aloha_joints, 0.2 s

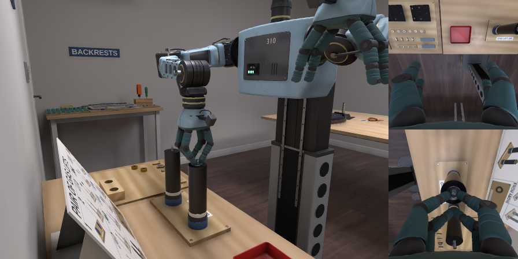R joints 81 6 -94 87 81 -84 81, 417 58 196, 0 0 -100, 100 1 0, 8, tips 18 -11 131, 19 13 132, -19 6 130, -19 -5 130. L joints -37 87 67 126 106 -115 127, 320 372 412, 0 0 -100, 0 -100 0, 112, tips 19 66 131, 19 -66 131, -19 -66 131, -19 66 131. Torso joints 775. Base. Camera 758 632 416, -50 -84 -21, -86 51 0
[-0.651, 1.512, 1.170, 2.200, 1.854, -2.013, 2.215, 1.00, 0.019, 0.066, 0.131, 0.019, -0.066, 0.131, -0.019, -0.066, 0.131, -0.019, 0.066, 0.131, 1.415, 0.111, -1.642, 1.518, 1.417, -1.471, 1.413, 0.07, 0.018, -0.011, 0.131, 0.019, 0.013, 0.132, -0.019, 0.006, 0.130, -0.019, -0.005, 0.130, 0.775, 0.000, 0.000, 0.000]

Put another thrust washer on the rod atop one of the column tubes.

[-0.651, 1.513, 1.170, 2.200, 1.855, -2.013, 2.215, 1.00, 0.019, 0.066, 0.131, 0.019, -0.066, 0.131, -0.019, -0.066, 0.131, -0.019, 0.066, 0.131, 1.414, 0.110, -1.643, 1.516, 1.418, -1.471, 1.412, 0.26, 0.018, -0.029, 0.131, 0.019, 0.028, 0.131, -0.019, 0.028, 0.131, -0.019, -0.028, 0.131, 0.775, 0.000, 0.000, 0.000]
